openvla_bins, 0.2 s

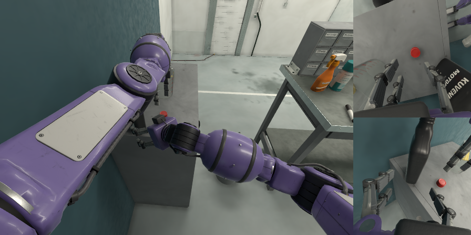R -112 44 663, -55 -5 83, 76 -45 47, 103. L -84 -100 789, 0 72 70, -18 68 -71, 67. Camera 1483, 0 -72 -69

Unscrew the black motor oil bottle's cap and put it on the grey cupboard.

done
